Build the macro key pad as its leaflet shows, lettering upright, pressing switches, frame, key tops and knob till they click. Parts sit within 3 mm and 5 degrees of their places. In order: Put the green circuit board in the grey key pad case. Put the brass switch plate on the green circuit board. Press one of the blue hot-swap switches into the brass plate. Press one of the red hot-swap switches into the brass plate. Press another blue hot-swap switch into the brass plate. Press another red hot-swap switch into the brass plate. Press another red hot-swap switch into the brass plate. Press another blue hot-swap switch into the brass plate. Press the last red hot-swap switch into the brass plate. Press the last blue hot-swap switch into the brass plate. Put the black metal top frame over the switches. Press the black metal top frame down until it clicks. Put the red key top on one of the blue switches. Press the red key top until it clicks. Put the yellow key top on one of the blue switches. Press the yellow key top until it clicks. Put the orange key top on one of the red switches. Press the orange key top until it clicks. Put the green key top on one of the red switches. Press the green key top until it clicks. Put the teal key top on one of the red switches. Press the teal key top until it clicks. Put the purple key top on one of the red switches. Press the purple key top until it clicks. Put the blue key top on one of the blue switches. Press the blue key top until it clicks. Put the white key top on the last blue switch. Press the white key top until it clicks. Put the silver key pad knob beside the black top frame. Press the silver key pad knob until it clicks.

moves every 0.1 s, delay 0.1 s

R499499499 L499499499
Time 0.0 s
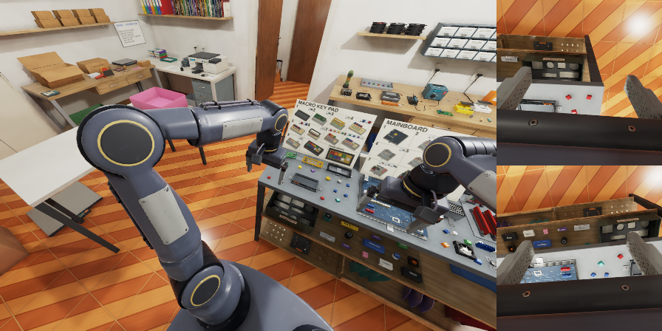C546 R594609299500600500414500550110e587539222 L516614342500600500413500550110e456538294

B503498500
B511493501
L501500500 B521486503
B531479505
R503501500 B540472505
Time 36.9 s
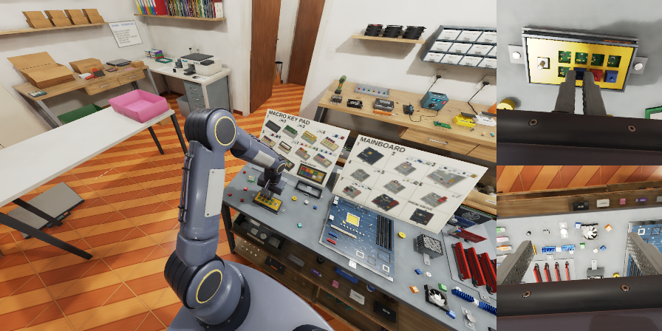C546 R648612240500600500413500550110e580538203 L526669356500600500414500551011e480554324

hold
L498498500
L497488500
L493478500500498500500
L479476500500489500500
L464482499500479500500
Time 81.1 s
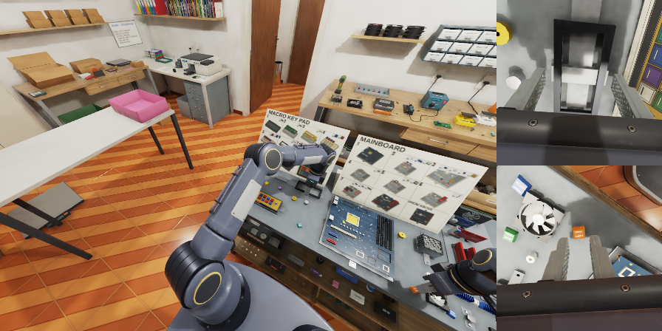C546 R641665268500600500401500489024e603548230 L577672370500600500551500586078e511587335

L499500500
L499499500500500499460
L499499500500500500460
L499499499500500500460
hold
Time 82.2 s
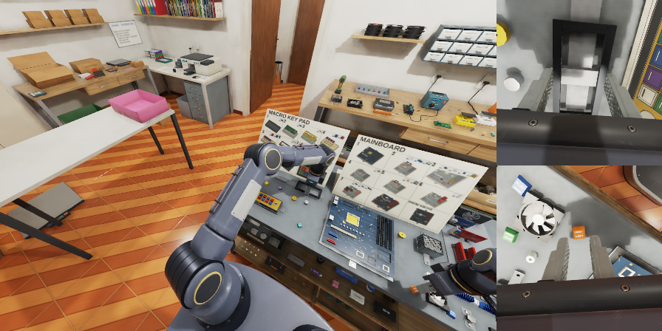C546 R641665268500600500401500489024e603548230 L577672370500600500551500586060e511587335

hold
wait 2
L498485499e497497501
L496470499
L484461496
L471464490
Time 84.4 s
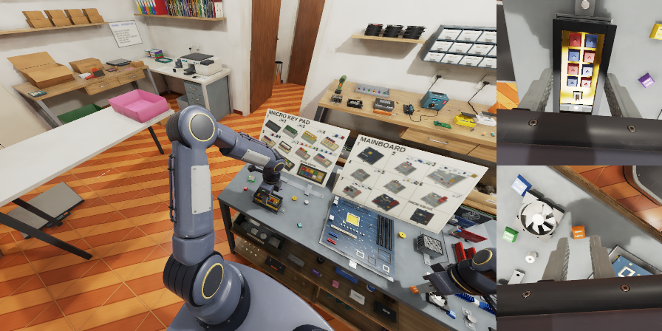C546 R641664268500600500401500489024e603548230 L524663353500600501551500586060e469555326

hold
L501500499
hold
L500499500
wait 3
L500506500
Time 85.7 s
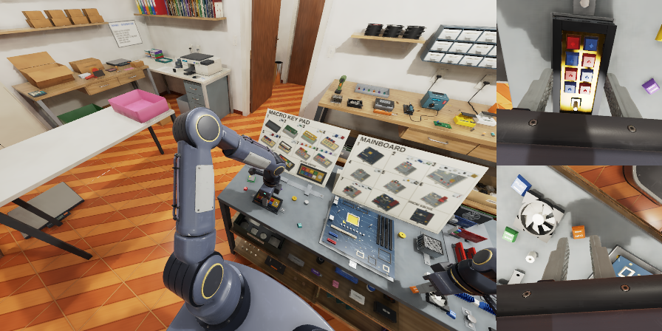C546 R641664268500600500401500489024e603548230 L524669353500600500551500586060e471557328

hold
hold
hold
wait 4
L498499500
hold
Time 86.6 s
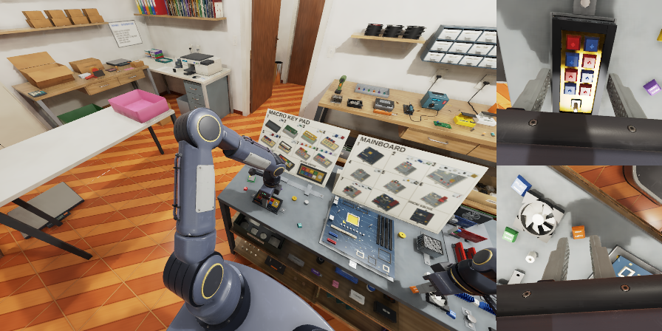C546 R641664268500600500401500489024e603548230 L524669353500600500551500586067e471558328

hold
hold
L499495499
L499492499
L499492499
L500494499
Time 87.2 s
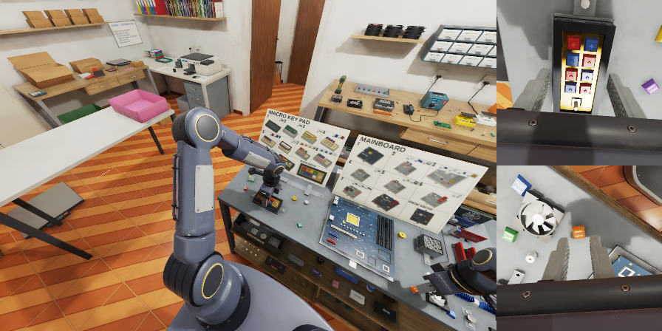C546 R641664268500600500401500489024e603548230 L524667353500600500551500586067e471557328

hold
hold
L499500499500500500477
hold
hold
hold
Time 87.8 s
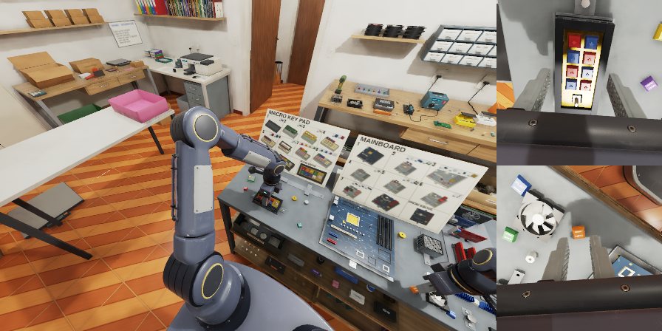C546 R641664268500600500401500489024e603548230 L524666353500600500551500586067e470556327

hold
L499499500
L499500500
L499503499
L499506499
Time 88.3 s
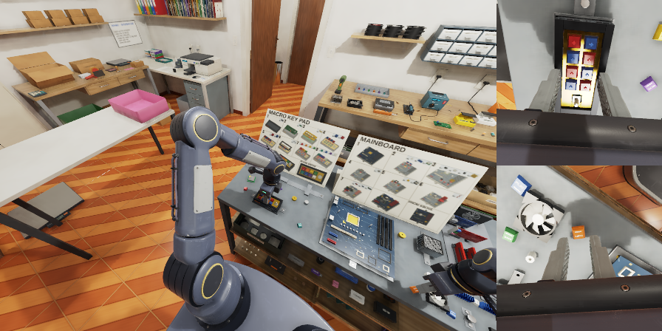C546 R641664268500600500401500489024e603548230 L524666353500600500551500586044e470556327

L499508499
L499508500
L499511500
L499514500
hold
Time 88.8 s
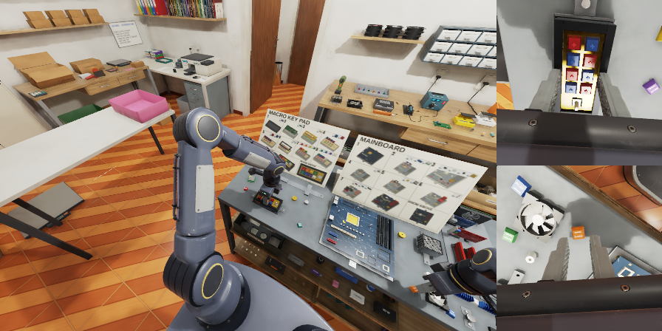C546 R641665268500600500401500489024e603548231 L524668353500600500551500586044e471557329

L499514500
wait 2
L499500500
L497487502500499500480
L486475510500496500500
L472471518500491499500
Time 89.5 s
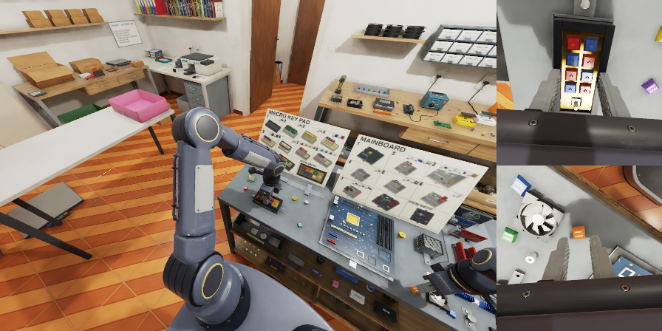C546 R641664268500600499401500489024e603548230 L524666353499600500550501586044e470557327

L462482525500488499500
L458494529500486500500
L457500531500485500500
L460504528500486500500
L472512520501491501500
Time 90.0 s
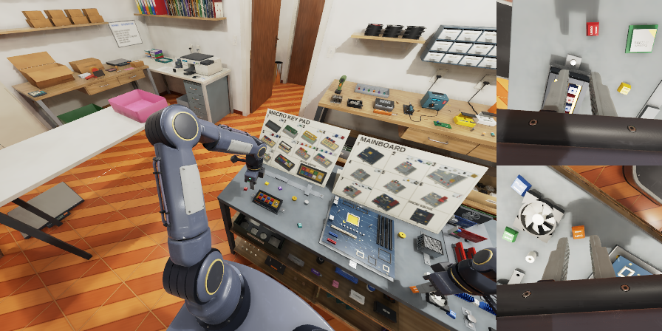C546 R641664268500600500401500489024e603548230 L505659367500600499530500595024e459554323

L485519510501496501500
L495514503500499500500
hold
hold
hold
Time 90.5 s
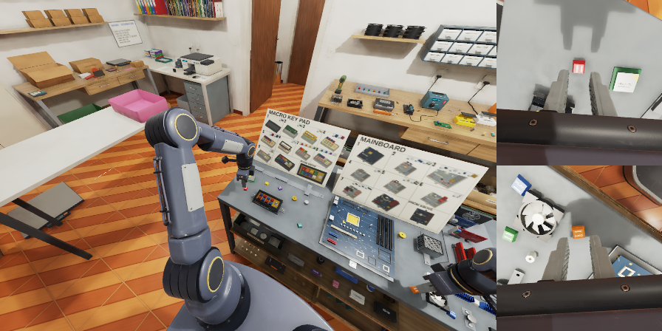C546 R641664268500600500401500489024e603548230 L497665372500600499522501598024e457557326

hold
L500507499
L501515498
L501520498
L500519499e502510511
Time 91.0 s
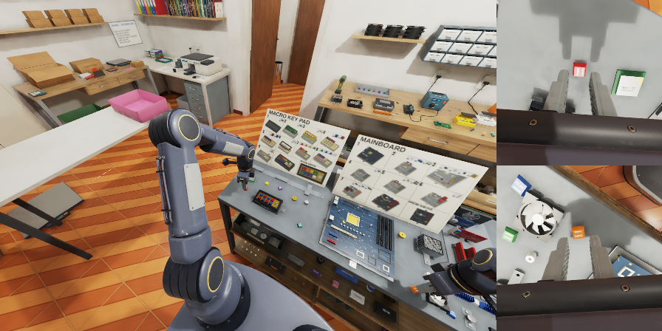C546 R641664268500600500401500489024e603548230 L497669372500600500522500598024e458558328

L499517499e501509510
L499511500501500500500e501507507
L500505499
L500501499
hold
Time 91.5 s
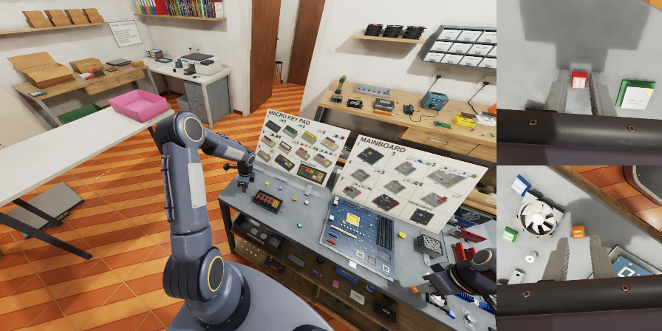C546 R641665268500600500401500489024e603548230 L497676372500600500522500598024e459562331

L500500499500500500476
hold
hold
hold
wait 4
L500487499
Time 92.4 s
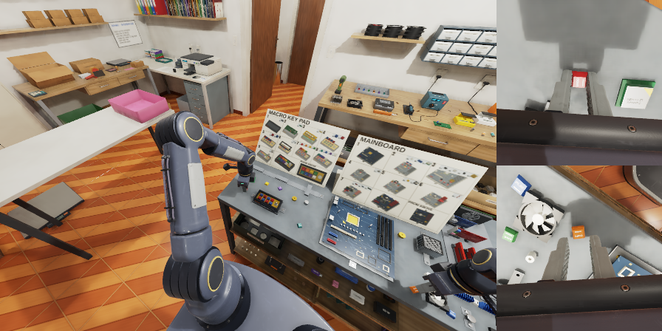C546 R641665268500600500401500489024e603548230 L497675372500600501522500598017e459562331

L502473498500498500500
L506467495500489500500
L510472492500478500500
L510481493500466500500
L508490494500457500500
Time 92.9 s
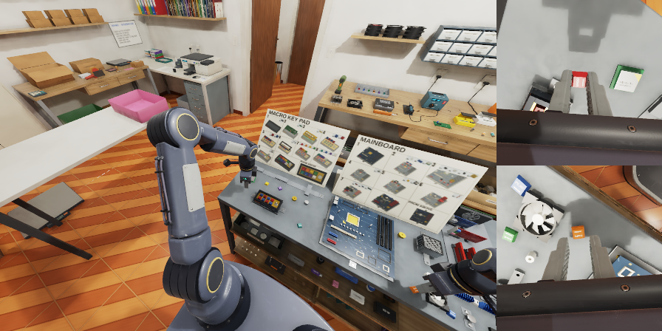C546 R641665268500600500401500489024e603548230 L500664371500600501505499600017e459556325

L507495494500452499500
L508496493500451499500
L509497493500451500500
L509498493500452500500
L510499492500451500500
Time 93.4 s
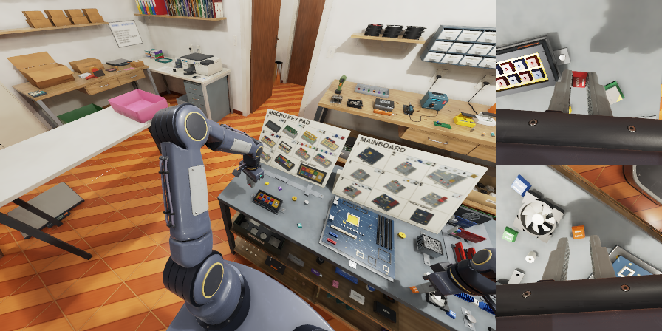C546 R641665268500600500401500489024e603548230 L505661368500600500428499569017e466552321

L511499492500451500500
L511499492500451500500
L510499492500452499500
L511499491500451499500
L511500491500451500500
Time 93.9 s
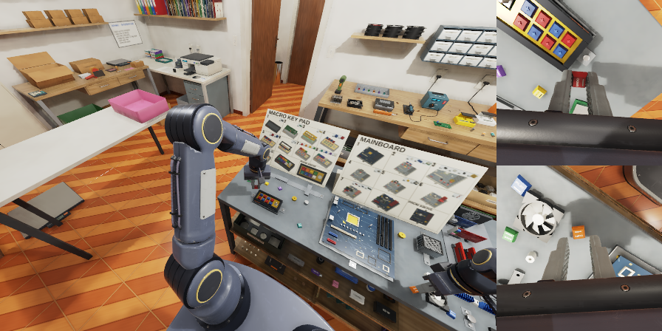C546 R641665268500600500401500489024e603548230 L511660364500600500401500486017e474549318

L510500492500452500500
L509502493500454500500
L507507495500466500500
L504512496500480500500
L501509498500492500500
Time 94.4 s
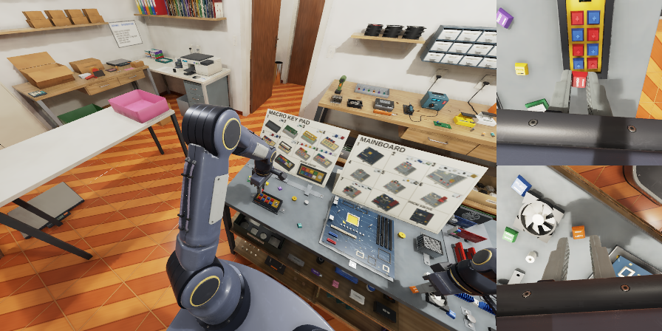C546 R641665268500600500401500489024e603548231 L516662360500600500443500418017e484548314

L500503499
L499500499501500499500
hold
L499499500500500500500
hold
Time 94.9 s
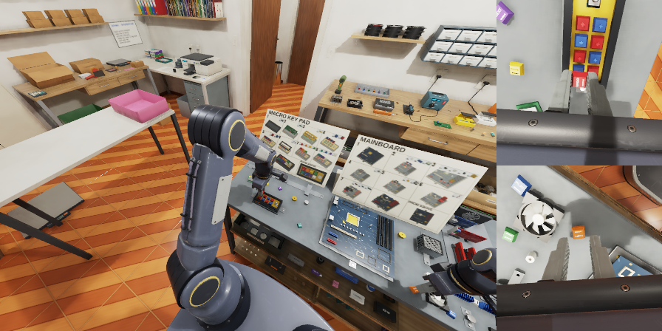C546 R641665268500600500401500489024e603548230 L517664360500600500449500414017e486549315

hold
L500503499
L500506499
L500507499
L499505499500500500510
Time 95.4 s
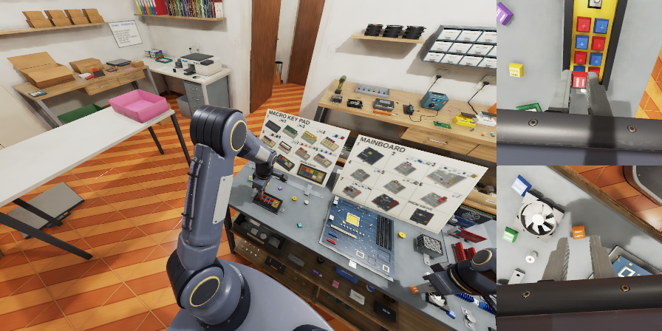C546 R641665268500600500401500489024e603548230 L517666360500600500449500414017e487550316

L499503499500500500504
hold
hold
hold
hold
L499494500
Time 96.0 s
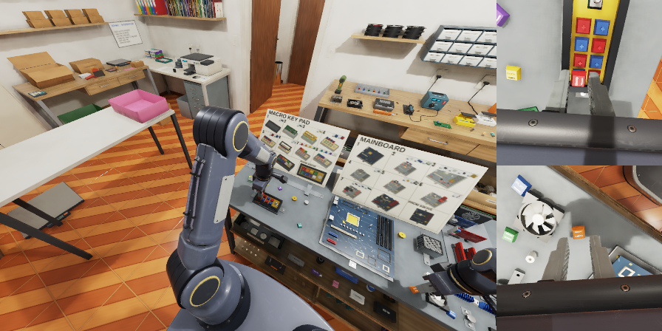C546 R641665268500600500401500489024e603548230 L517667360500600500449500414021e487550316

L499489499
L496491493
L492498488
L493504491
L497507496
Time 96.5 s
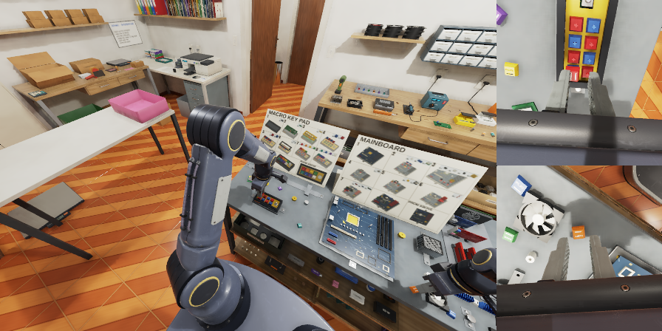C546 R641665268500600500401500489024e603548230 L515665357500600500449500414021e485548314

L499509499
L499510499
L499511499
hold
hold
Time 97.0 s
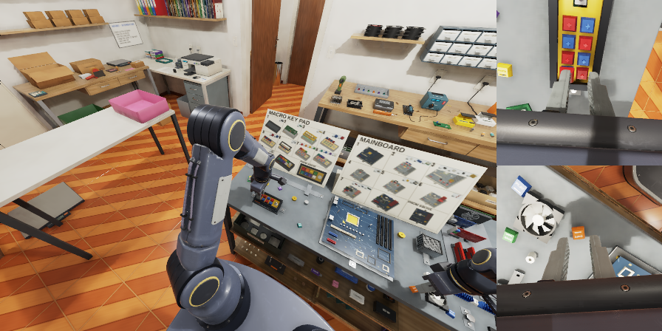C546 R641665268500600500401500489024e603549231 L515667357500600501449501414020e486549315

L499497500e496500501
L500486502499503500504
L503481508500516500500
L505484513500530500500
L507491519500540500500
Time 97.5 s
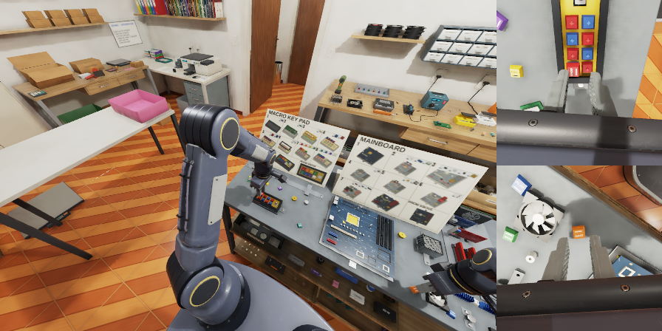C546 R641665268500600500401500489024e603548231 L516661359500600500436500423024e483547314

L508497522500544500500
L509499523500545500500
L509499522500544500500
L509499522500545500500
L509500522500546500500
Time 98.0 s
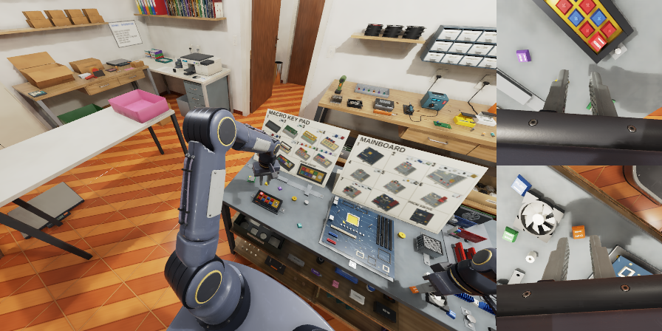C546 R641665268500600500401500489024e603548230 L521660371500600500400500494024e480553322

L508501521500545500500
L507503519500542500500
L505510513501527500500
L503516507501513500500
L501511502
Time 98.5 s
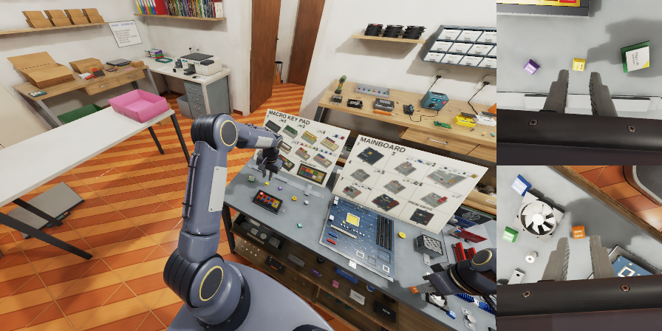C546 R641665268500600500401500489024e603548230 L525663380500600500418500557024e480561331

hold
hold
hold
L499508500
L500515500
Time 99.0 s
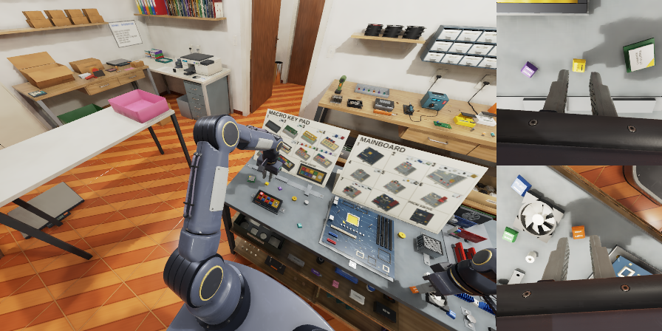C546 R641665268500600500401500489024e603548230 L525665381500600500418500558024e481563332

L499519499
L499519499
L499516499
L500511500500501499500
hold
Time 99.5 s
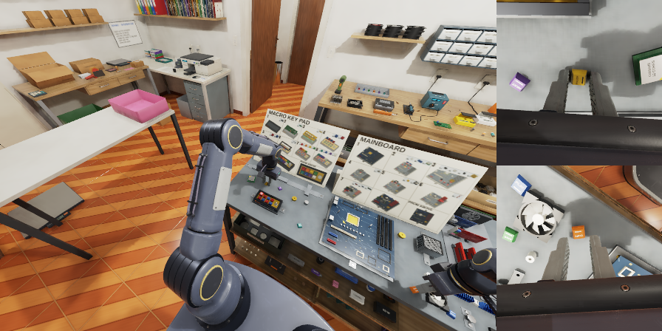C546 R641665268500600500401500489024e603548230 L525675381500600500418500558024e483567335

L499501499500500500500
hold
L499500499500500500476
hold
hold
hold
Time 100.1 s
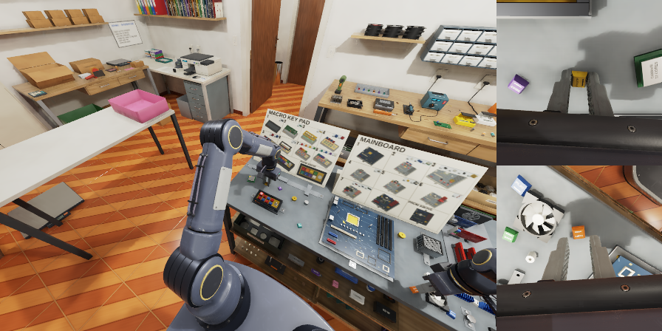C546 R641665268500600500401500489024e603548230 L525676381500600500419500558017e483568336

hold
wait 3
L499487499
L499473497500498500500
L500465490500491500500
L500469483500481500500
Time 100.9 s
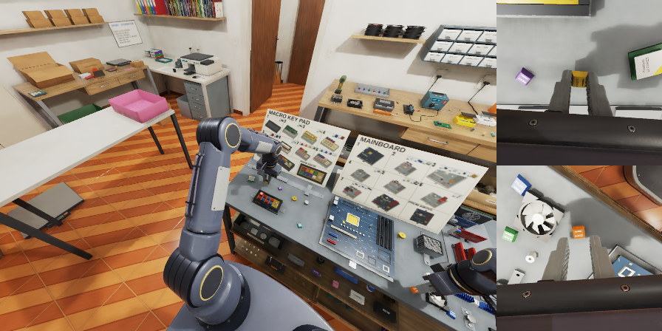C546 R641665268500600500401500489024e603548230 L525668380500600500417500556017e482565334

L500478480500468500500
L499488480500457500500
L499494479500454500500
L499496477500452500500
L499499475500453500500e506489484
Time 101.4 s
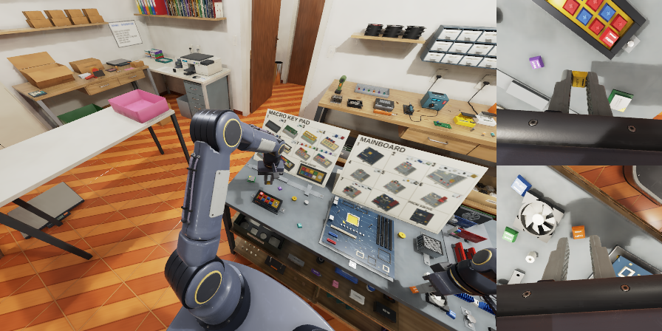C546 R641665268500600500401500489024e603548230 L525660369500600500400500490017e483555323

L499500474499453500500
L499500474500452499500
L499501476500455500500
L499508482500467500500
L499513490500483500500
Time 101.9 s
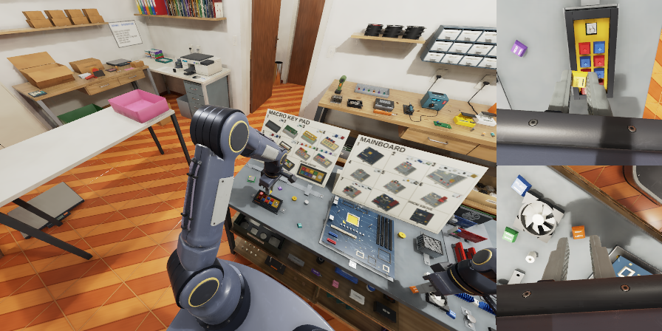C546 R641665268500600500401500489024e603548231 L525661357500600500441500419017e487548314

L499510496500493500500
hold
L499500499
hold
hold
L499503499
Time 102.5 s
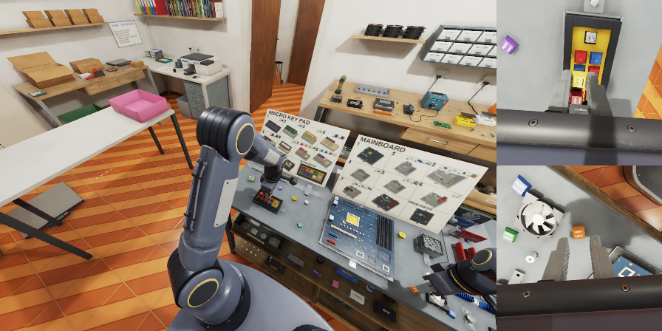C546 R641665268500600500401500489024e603548230 L525664355500600500449500414017e490549313

L499506499
L499507499
L499506500500500500510
L499503500500500499504
hold
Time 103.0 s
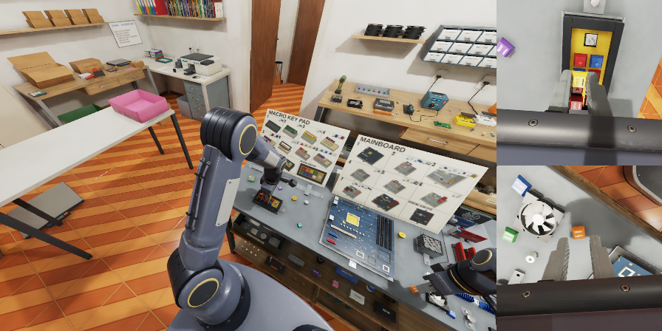C546 R641665268500600500401500489024e603548230 L525667355500600500449500414017e491550314

L499499499
hold
hold
hold
hold
L499494500
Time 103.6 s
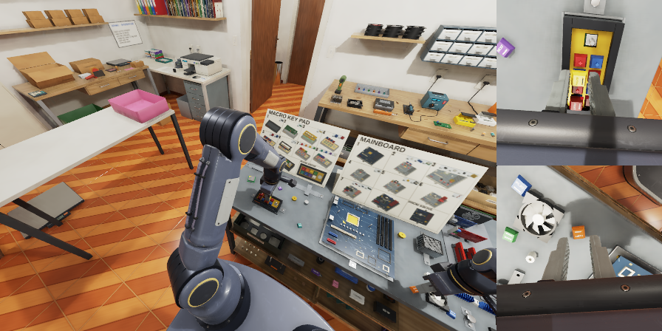C546 R641665268500600500401500489024e603548230 L525667355500600500449500414021e491550315

L498489498
L495491493
L492498488
L494504491
L498508496
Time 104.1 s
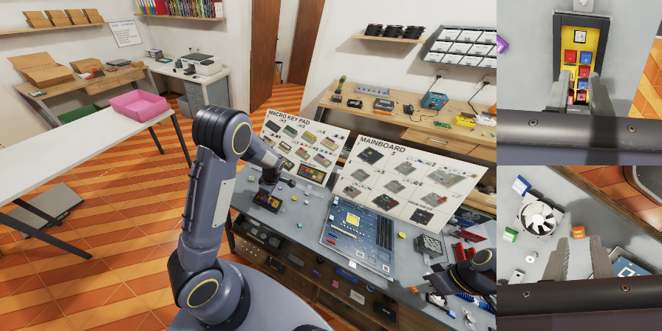C546 R641665268500600500401500489024e603548230 L523665352501600500449500414021e489548312

L499510499
L499510499
L499510499
hold
L499510499499500501500
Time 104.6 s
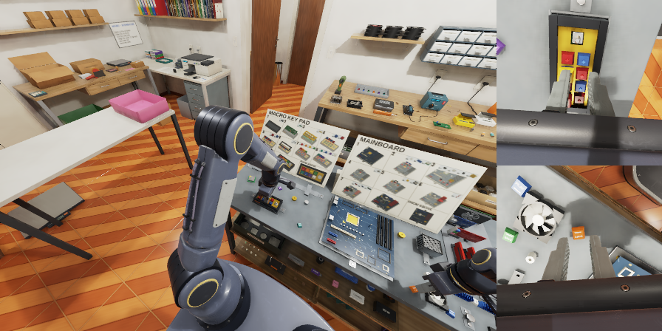C546 R641665268500600500401500489024e603549231 L523666352501600501449501414020e490548313

hold
hold
L498497499
R499499500500502500500 L496484501498499501504
R499498500501513500500 L488470507499496500500
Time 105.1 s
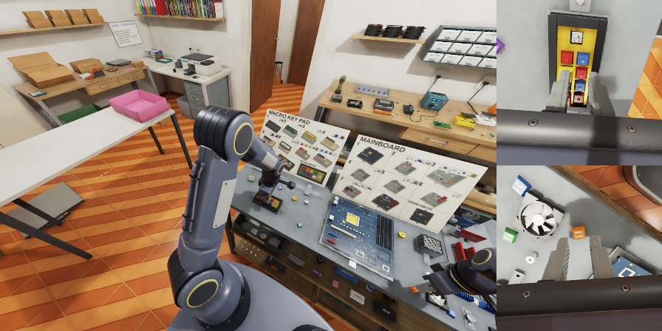C546 R641665268500600499401500489024e603548231 L523665352500600501449500414021e489548312

R499498499501525500500 L477464512500493500500
R499499499500536500500 L466473519500491500500
R499501500500544500500 L459484524500488500500
R499501501500547500500 L455490527500487500500
R499500500500547500500 L456491526500487500500
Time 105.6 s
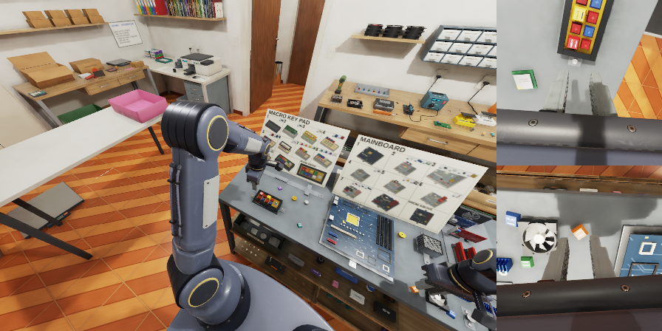C546 R641665268500600500412500547024e602548233 L507652361500600500464500407024e478543308

R500499500500546500500 L456492526500487500500
R500500500500546500500 L456492526500487500500
R500502500500542500500 L457492526500487500500
R499505500500536500500 L457491526500487500500
R499514499500522500500 L457492525500487501500
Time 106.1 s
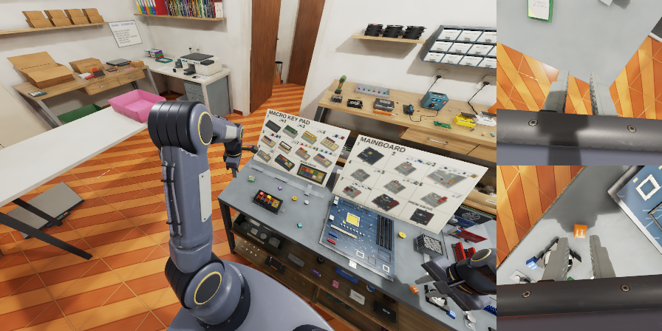C546 R642666268500600500474500597024e599548239 L484648375501600500488500401024e471545311

R500523499 L458492525500487501500
R500523499 L466493520500490500500
R499517499500500500476 L474495515501493500500
R499508499 L486497507501496500500
hold
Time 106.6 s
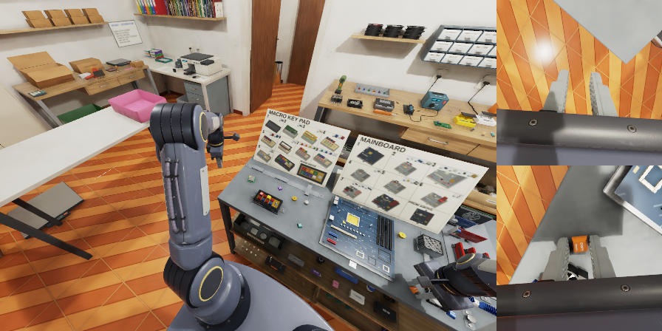C546 R641675268500600500488500599024e602552245 L466644386500600500506500400024e467548317

L499499499
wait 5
R500500499
hold
R501500498
hold
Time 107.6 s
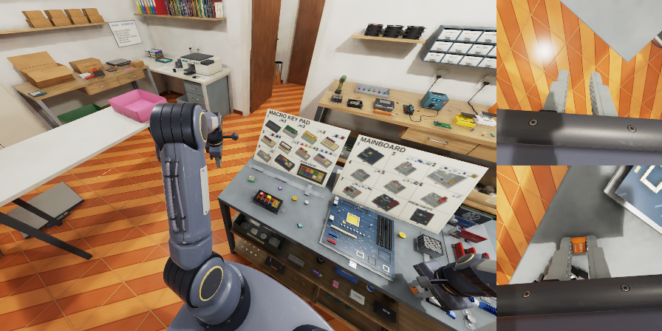C546 R642675268500600500488500599017e603552245 L466644386500600500507500400024e467548317

R500500499
hold
R499498500
R499485500
R499470499
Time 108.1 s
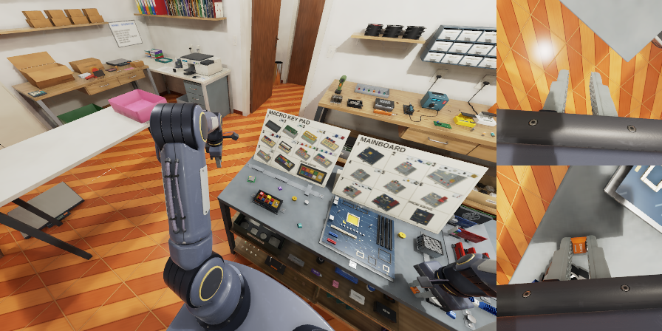C546 R641675268500600500488500599017e603552245 L466644386500600500507500400024e467548317

R496456501
R491450506
R481451513500502500500
R470458522500504500500
R458472530500507500500
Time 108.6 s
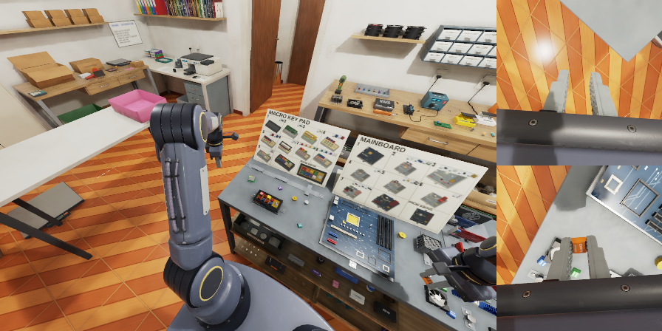C546 R636651273501600500490500599017e591543234 L466644386500600500507500400024e467548317

R450485536500509501500
R446494539500509501500e480496515
R444498540500509500500
R444499540500509500500
R445499539500508501500
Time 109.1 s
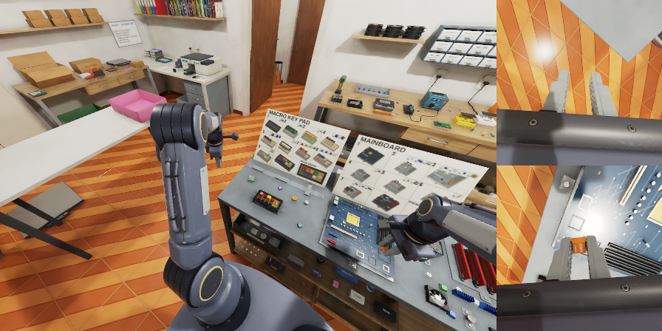C546 R609645293501600500506500600017e580539237 L466644386500600500507500400024e467548317

R445500540500508501500
R446500540501509500500
R445500540501509500500
R445499540501508501500
R446499539501508501500
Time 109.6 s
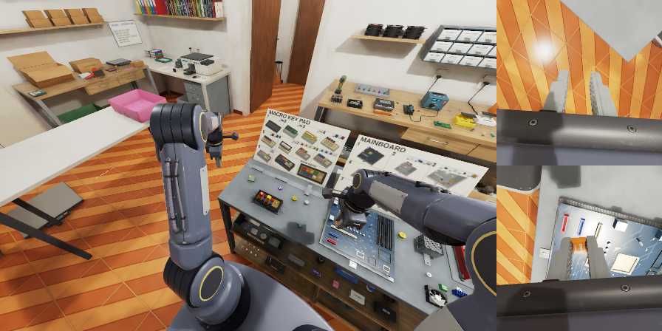C546 R579645314501600500521500598017e567540251 L466644386500600500507500400024e467548317

R446499539501509500500
R445500540500509500500
R446500540500508500500
R447500539501508501500
R446500539501509501500
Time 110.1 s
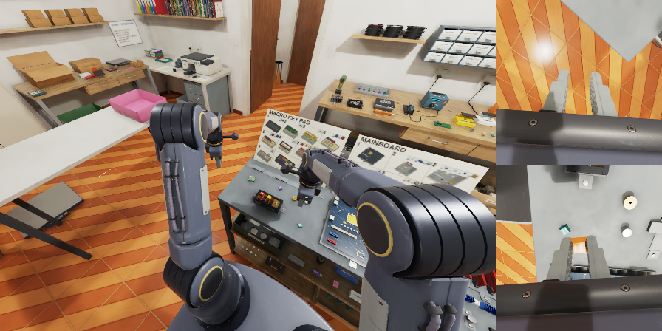C546 R550645336501600499537500593017e549548266 L466644386500600500507500400024e467548317

R448503538501509500500
R448510538501509500500
R459525530501507500500
R472537521500504501500
R486538511
